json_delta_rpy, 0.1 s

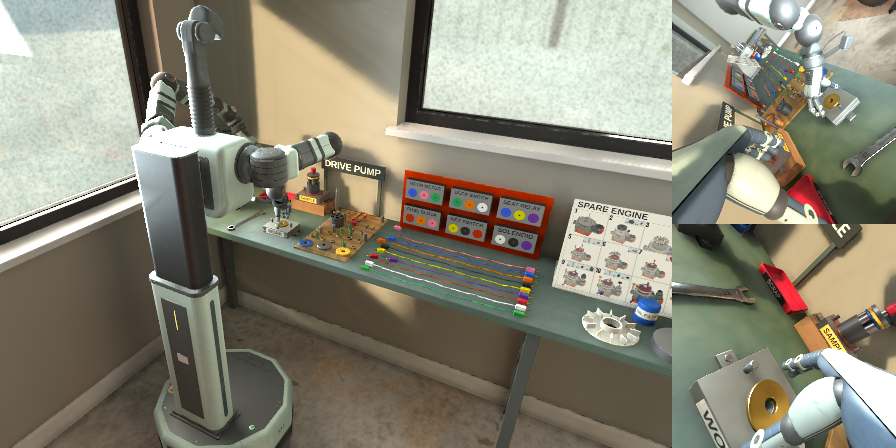R 410 -17 820, -1 3 -100, 97 25 0, 81, tips 12 -10 103, 20 88 105, 5 89 105, -9 34 55. L 518 207 1013, 0 0 -100, -7 100 0, 81, tips 13 10 103, 18 -89 104, 3 -89 105, -11 -90 102. Base. Camera -927 -934 1638, 79 40 -46, 46 -89 2

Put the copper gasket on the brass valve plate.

{"right": {"position": {"x": 0.0, "y": 0.0, "z": 15.0}, "rotation": {"roll": -0.1, "pitch": 0.1, "yaw": 0.5}}}
